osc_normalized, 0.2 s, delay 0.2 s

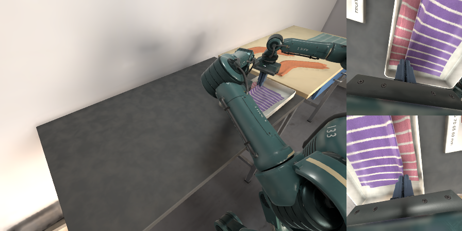R 546 -251 27, -1 -1 -100, 97 23 -2, 3. L 496 -19 29, -1 0 -100, -97 -24 1, 2. Base. Camera 36 519 540, 66 -34 -68, -46 -89 0

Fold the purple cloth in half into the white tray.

[0.000, 0.001, 0.006, 0.000, 0.000, 0.000, 0.73, 0.001, 0.000, 0.006, 0.000, 0.000, 0.000, 0.72, 0.000, 0.000, 0.000]
